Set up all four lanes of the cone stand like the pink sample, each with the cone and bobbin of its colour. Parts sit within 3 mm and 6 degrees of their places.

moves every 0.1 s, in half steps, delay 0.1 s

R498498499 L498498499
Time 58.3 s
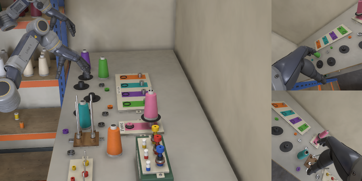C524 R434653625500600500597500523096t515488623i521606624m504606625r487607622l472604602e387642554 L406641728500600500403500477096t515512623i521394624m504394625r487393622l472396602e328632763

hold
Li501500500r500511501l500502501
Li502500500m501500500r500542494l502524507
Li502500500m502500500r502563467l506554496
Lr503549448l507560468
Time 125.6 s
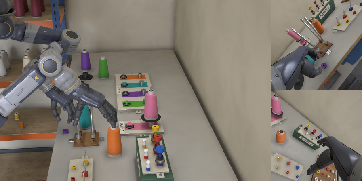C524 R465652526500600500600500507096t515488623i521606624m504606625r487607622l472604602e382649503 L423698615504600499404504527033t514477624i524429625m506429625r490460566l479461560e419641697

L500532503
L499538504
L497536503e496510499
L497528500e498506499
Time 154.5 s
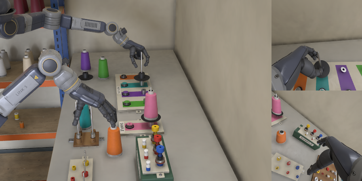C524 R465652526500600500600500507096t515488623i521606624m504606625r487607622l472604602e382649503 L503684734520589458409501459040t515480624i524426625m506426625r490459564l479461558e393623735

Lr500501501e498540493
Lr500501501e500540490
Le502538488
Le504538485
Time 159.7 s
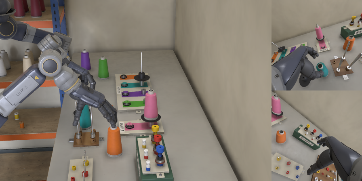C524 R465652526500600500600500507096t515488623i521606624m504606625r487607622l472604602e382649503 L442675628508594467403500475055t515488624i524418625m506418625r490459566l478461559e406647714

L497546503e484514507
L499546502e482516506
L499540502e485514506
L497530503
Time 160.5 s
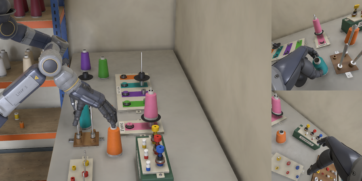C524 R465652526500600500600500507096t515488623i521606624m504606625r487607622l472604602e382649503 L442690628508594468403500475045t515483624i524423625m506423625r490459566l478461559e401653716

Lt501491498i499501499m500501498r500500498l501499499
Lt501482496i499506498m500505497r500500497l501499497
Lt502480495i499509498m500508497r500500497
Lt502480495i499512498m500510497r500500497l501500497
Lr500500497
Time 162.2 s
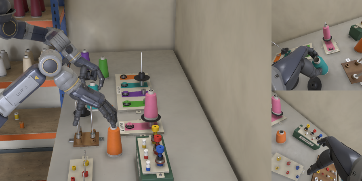C524 R465652526500600500600500507096t515488623i521606624m504606625r487607622l472604602e382649503 L452674646508594468403500475038t515479624i524426625m506426625r490458556l478459551e395644727

L549458586
L550458584
L550458584
L550458587e479472519
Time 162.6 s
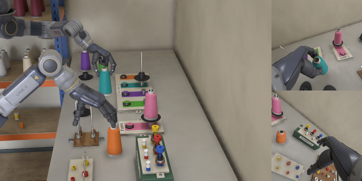C524 R465652526500600500600500507096t515488623i521606624m504606625r487607622l472604602e382649503 L464665665508594467403500475038t515479624i524426625m506426625r490457556l478459551e387637735

L550458587e483472517
L549458586e495474509
L549458586e501476506
L549456586e505474504
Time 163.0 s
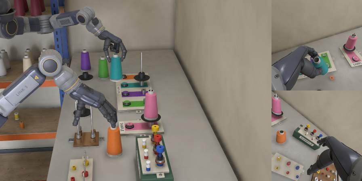C524 R465652526500600500600500507096t515488623i521606624m504606625r487607622l472604602e382649503 L476656684508594467403500475038t515479624i524426625m506426625r490457556l478459551e383631739

L550456584e514476499
L550458584e519476495
L550458584e525474492
L549458586e530472488
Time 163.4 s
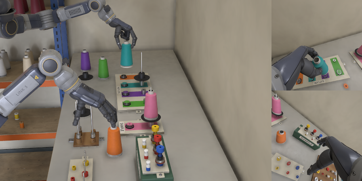C524 R465652526500600500600500507096t515488623i521606624m504606625r487607622l472604602e382649503 L487647703508594467403500475038t515479624i524426625m506426625r490457556l478459551e386625738

L547458585501498498500e535468485
L549458583e543464478
L547462582e550466471
L539484570e544474471
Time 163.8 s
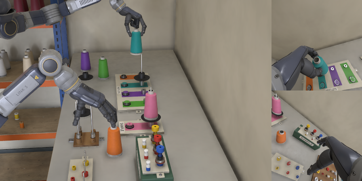C524 R465652526500600500600500507096t515488623i521606624m504606625r487607622l472604602e382649503 L499638722508594467403500475038t515479624i524426625m506426625r490457556l478459551e394618735

L528510551
L515544530
L503570513
L499582504
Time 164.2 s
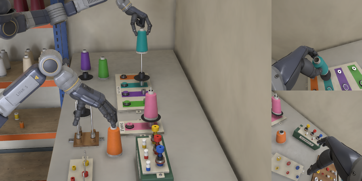C524 R465652526500600500600500507096t515488623i521606624m504606625r487607622l472604602e382649503 L505646732508594467403500475038t515479624i524426625m506426625r490457556l478459551e400619731

L497584500
L496578499e493538499
L497564500
L497540500
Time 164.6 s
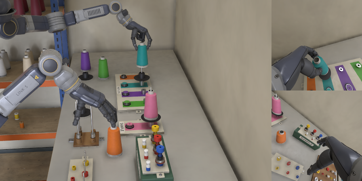C524 R465652526500600500600500507096t515488623i521606624m504606625r487607622l472604602e382649503 L505662732509594468403500475038t515479624i524426625m506426625r490457556l478459551e399626731

L496518499
hold
L497498500
hold
hold
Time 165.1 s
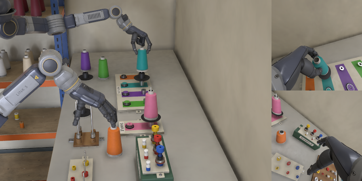C524 R465652526500600500600500507096t515488623i521606624m504606625r487607622l472604602e381649503 L505666732509594468403500475038t515479624i524426625m506426625r490457556l478459551e398629730

hold
hold
L497496497
L495496496
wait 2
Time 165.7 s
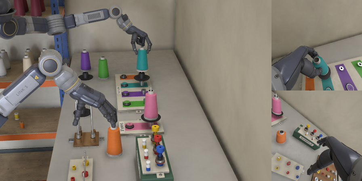C524 R465652526500600500600500507096t515488623i521606624m504606625r487607622l472604602e382649503 L504666732509594468403500475038t515479624i524426625m506426625r490457556l478459551e398629730

hold
L496502499
L496508499
L494514498501500498500
L494518498
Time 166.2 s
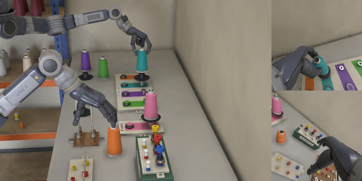C524 R465652526500600500600500507096t515488623i521606624m504606625r487607622l472604602e382649503 L504667732509594468403501475038t515479624i524426625m506426625r490457556l478459551e398630730

L494520501
L496522502502500501500
L497524500
L497522497
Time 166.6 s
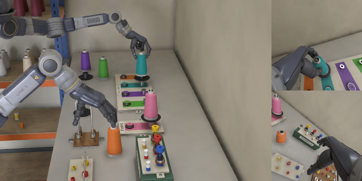C524 R465652526500600500600500507096t515488623i521606624m504606625r487607622l472604602e382649503 L504673732509595469403501475038t515479624i524426625m506426625r490457556l478459551e397633730

L497514497
L497508500
L497504500
hold
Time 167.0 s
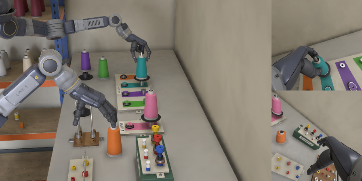C524 R465652526500600500600500507096t515488623i521606624m504606625r487607622l472604602e382649503 L504676732509595469403500475038t515479624i524426625m506426625r490457556l478459551e397635730

hold
L498498499t502485497i499508499m500507498
L498500499t501495499i500503499m500502499
Lt500501500i500499500m500499500
Lt500502500i500498500m500498500
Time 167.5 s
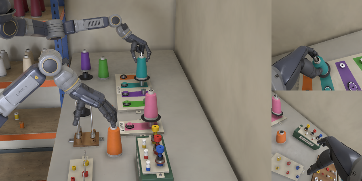C524 R465652526500600500600500507096t515488623i521606624m504606625r487607622l472604602e382649503 L504676732509595469403501475040t515480624i524425625m506425625r490457556l478459551e397635729

Lt500503500i500497500m500497500
L497496500t499500500i500499500m500499500
L497484500t500505500i500496500m500496500r500500501l500500501
L496466499t500505500i500497500m500496500r500501502
L496452499r500502506l501502505e502474507
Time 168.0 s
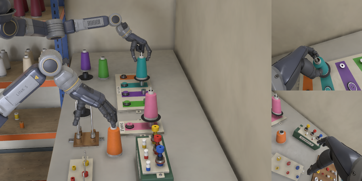C524 R465652526500600500600500507096t515488623i521606624m504606625r487607622l472604602e382649503 L504673732509595469403501475050t515485624i524420625m506421625r490458557l478459552e397634730

L495444496r500501504l500501503e501466508
L488446483498502499500t500501500l501502504
L478456464t500495500i500504500m500504500r500501505l501501505
L464474443497502500500t500489500i500512500m500512500
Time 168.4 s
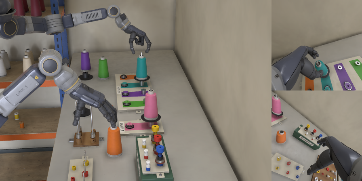C524 R465652526500600500600500507096t515488623i521606624m504606625r487607622l472604602e382649503 L502663729509594468403501476052t515486624i524420625m506419625r490459562l479461556e396629732

L452486423497504500500t500494500i499503500m500502500r500500503l500500502
L447492413496504499500t500499500i499501500m500502500r500500501
L446494410496504499500t500498500i500504500m500504500e469514513
L448496409494504501500i500504500m500505500e474508510
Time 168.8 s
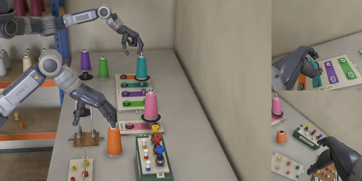C524 R465652526500600500600500507096t515488623i521606624m504606625r487607622l472604602e382649503 L492660712509594466403501477040t515480624i523425625m506425625r490460566l479461560e388632736

L448494409494504501500t500496500i500504500m500504500e479510506
L445494409494504501500t500496500e487510503
L446494410494504501500t501489498i499506499m500506498r500499498l500499498e492510501
L446494410496506499500t500498500i500501500m500502500r500499500l501500500e496508499
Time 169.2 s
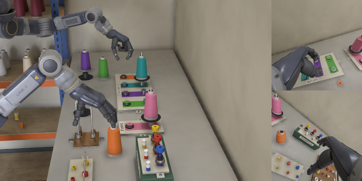C524 R465652526500600500600500507096t515488623i521606624m504606625r487607622l472604602e382649503 L479659688508592462402500480026t515473624i523432625m506432625r490460566l479461559e382635738

L448500412496506499500t500502500m500499500r500500501l500500501
L448512414494504501500t499505501m500497501
L450524416494504501500
L453536418497504500500e507526488
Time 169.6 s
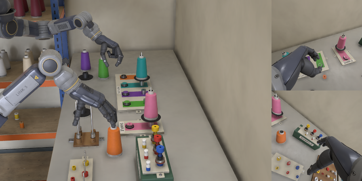C524 R465652526500600500600500507096t515488623i521606624m504606625r487607622l472604602e382649503 L469660671507591459401500483028t515474624i523432625m506431625r490460566l478461560e382638737

L453546421497504500500e508530483
L453550421494504501500e506540479
L453550421494504501500e507544475
L453548421496504499500e510544469
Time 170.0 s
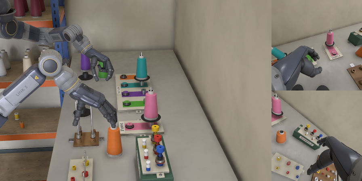C524 R465652526500600500600500507096t515488623i521606624m504606625r487607622l472604602e382649503 L459671653506590456401500486029t515475624i524432625m506431625r490460566l478461560e383645733

L452548423496504499500e508546465
L452550423496504499500e507548462
L452550423496504499500
L453550421496504499500
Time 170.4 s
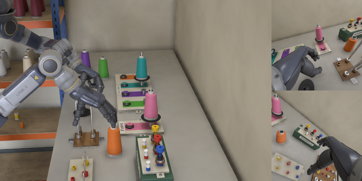C524 R465652526500600500600500507096t515488623i521606624m504606625r487607622l472604602e382649503 L449682635505588453401500489029t515475624i524432625m506431625r490460566l478461560e384656726

L455548425497504500500
L459544433497504500500e504536457
L466536444e502528466
L476522466497502500500e499520476
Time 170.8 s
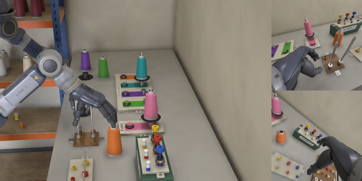C524 R465652526500600500600500507096t515488623i521606624m504606625r487607622l472604602e382649503 L439693617504587451400500492029t515475624i524432625m506431625r490460566l478461560e385668713

L487510484e499510489
L495504496
hold
hold
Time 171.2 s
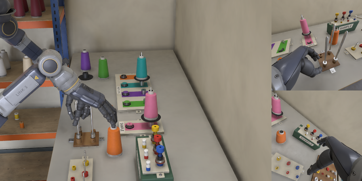C524 R465652526500600500600500507096t515488623i521606624m504606625r487607622l472604602e382649503 L438695615503587450400499492029t515475624i524432625m506431625r490460566l478461560e385669712

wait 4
L499500504
hold
hold
hold
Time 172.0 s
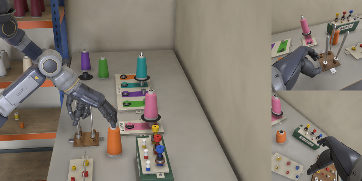C524 R465652526500600500600500507096t515488623i521606624m504606625r487607622l472604602e382649503 L438695616503587450400499492029t515475624i524432625m506431625r490460566l478461560e385669712

L499506494
L502514488
L502520481
L503524477500500497500
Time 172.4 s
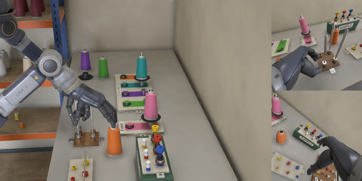C524 R465652526500600500600500507096t515488623i521606624m504606625r487607622l472604602e382649503 L439697614503587450400499492029t515475624i524432625m506431625r490460566l478461560e385670711

L502522478
L499518479
L500512484
L499506492t500496500i500503500m500504500
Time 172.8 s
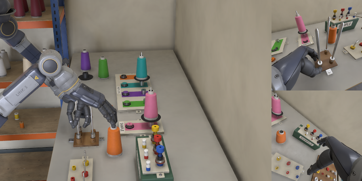C524 R465652526500600500600500507096t515488623i521606624m504606625r487607622l472604602e382649503 L439702608504587450400500492029t515475624i524432625m506431625r490460566l478461560e385673706

L500502497t500495500i500504500m500505500
L497502500t500495500i500504500m500505500
Lt500496500i500504500m500505500e506496502
Lt500496500i500504500m500505500
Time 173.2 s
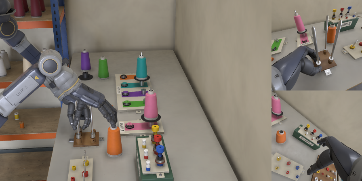C524 R465652526500600500600500507096t515488623i521606624m504606625r487607622l472604602e382649503 L439703607504586450400501492019t515470624i524436625m506436625r490460566l478461560e385673705

Lt500496500i500505500m500505500
Lt500496500i500505500m500505500
Lt500499500i500501500m500501500
Lt501492498i499503499m500503499r500500499l501500499
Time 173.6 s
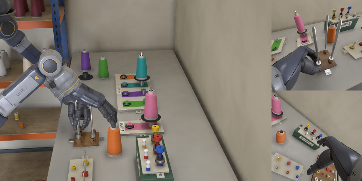C524 R465652526500600500600500507096t515488623i521606624m504606625r487607622l472604602e382649503 L439703607504587450400501492013t515468625i524439626m506441626r490460566l478461560e386673705

Lt501485495i499506498m499505497r500500497l501500497
Lt502481493i499509497m499508496
L499498502r500500497l501500497
L499488502t502482494i498511496m500510495r500500497l501500497
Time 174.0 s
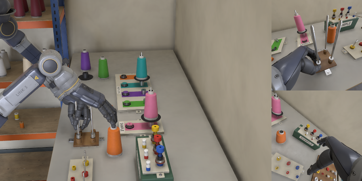C524 R465652526500600500600500507096t515488623i521606624m504606625r487607622l472604602e382649503 L439703607504587450400501492011t515465624i524439626m506441625r490460564l479461557e386673705

L497474500t502483494r500500497
L497460500r500500497l500500498
L499452504
L511454514r500499497l500500498
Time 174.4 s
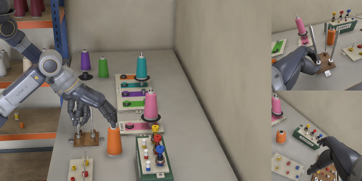C524 R465652526500600500600500507096t515488623i521606624m504606625r487607622l472604602e382649503 L439697607504586450400500492010t515465624i524440625m506441625r490460560l479461554e388672705

L527462530e521474519
L547472551502500501500
L563480569m499509496r499499498l500499499
L572486576503500500500
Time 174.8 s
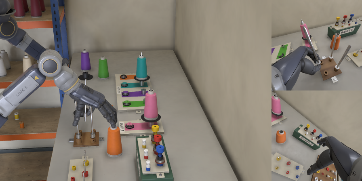C524 R465652526500600500600500507096t515488623i521606624m504606625r487607622l472604602e382649503 L448689616504587451400500492010t515465624i524440625m506442625r490459558l479461553e391667709

L574488578e502460542
L574492578r500498499l500499499e503458541
L574496578501498498500e504462534
L574496578503498500500
